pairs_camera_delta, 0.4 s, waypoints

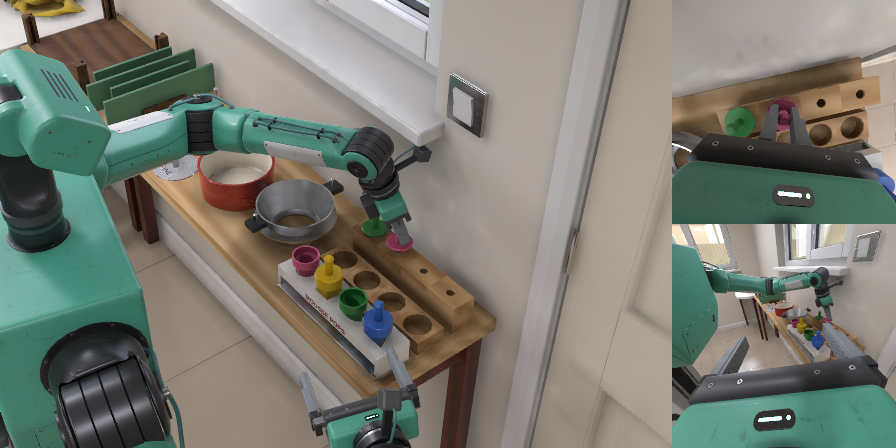R 18 196 1243, -27 -57 78, 96 -25 15, 110. L 122 17 1738, 32 66 67, 26 62 -74, 17. Camera 1238, 0 -77 -64

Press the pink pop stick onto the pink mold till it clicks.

R: position x=+0 y=+0 z=+0 rotation rx=+0.0 ry=+0.0 rz=+0.0 | L: position x=-27 y=-46 z=-48 rotation rx=-0.1 ry=+0.0 rz=+0.0 grip=-5
